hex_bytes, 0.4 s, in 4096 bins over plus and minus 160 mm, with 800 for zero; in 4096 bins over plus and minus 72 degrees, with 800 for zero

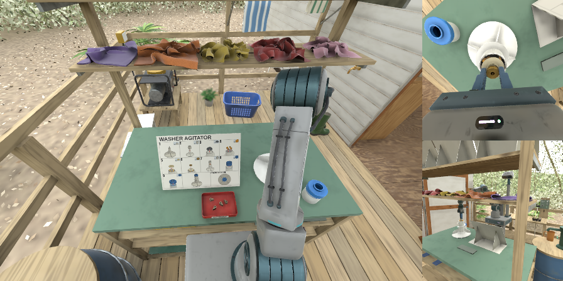R 377 577 550, 0 100 0, -94 0 34, 28. Base. Camera 825, 0 71 70, 100 0 0

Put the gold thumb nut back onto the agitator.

8087F6801800802D2EFFF800800800
